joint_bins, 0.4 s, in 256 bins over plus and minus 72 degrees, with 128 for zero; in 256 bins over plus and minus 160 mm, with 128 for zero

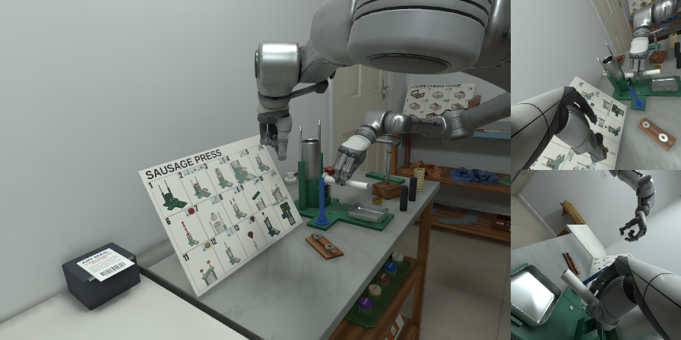R joints 46 46 -52 122 66 -45 -18, 570 0 855, 29 30 -91, -1 95 31, 13, tips 16 34 134, 26 64 136, 6 63 135, -11 47 60. L joints 88 91 -82 124 99 -45 7, 582 303 1002, 0 0 -100, -71 70 0, 11, tips 17 -31 122, 18 -70 123, 7 -47 80, -11 -43 71. Torso joints 631. Base. Camera 146 897 1202, 63 -72 -30, -77 -64 -7

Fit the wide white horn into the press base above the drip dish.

127 127 127 127 127 129 126 0 128 128 128 128 128 128 128 128 128 128 128 128 128 128 128 128 128 128 128 26 128 128 128 128 128 128 128 128 128 128 128 128 128 128 128 128
